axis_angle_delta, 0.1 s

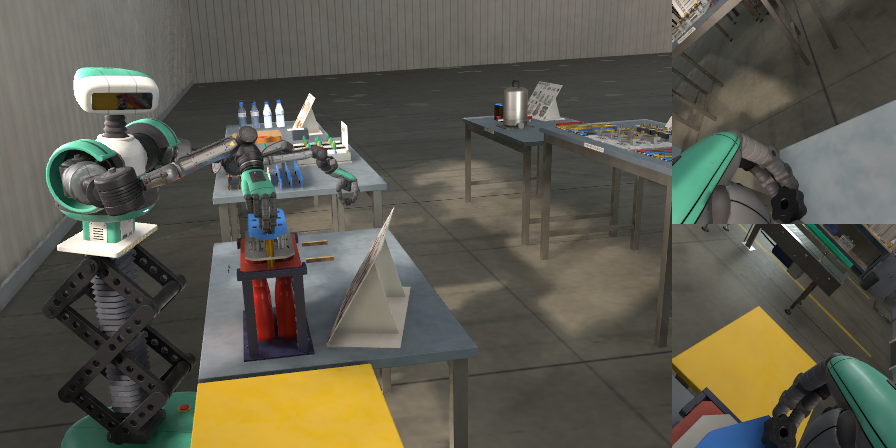R 567 -301 341, 2 -1 -100, 48 -88 1, 19, tips 1 28 122, 19 63 125, 2 61 124, -10 43 56, -22 42 51. L 617 649 155, 0 0 -100, -85 -53 0, 24, tips 15 -26 124, 24 -64 126, 6 -65 125, -10 -43 56, -22 -41 51. Base. Camera 1009 -1846 799, -17 95 -28, 99 16 -5

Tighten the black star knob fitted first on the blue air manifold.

right position: -0.1 0.0 0.0; rotation: 0.10 0.34 -0.93 1.2; gripper: 0.6; thumb: 0.1 0.0 0.0; index: 0.1 0.0 0.0; middle: 0.1 0.0 0.0; ring: -0.1 0.0 0.0; little: 0.1 0.0 0.0
left position: -0.1 0.1 0.1; rotation: -0.41 -0.91 0.02 0.1; gripper: 0.9; thumb: 0.2 -2.1 -0.6; index: -0.2 1.0 -0.3; middle: 0.0 1.1 -0.5; ring: 0.0 0.1 0.0; little: 0.1 0.1 0.1
base: 0.0 0.0 0.0
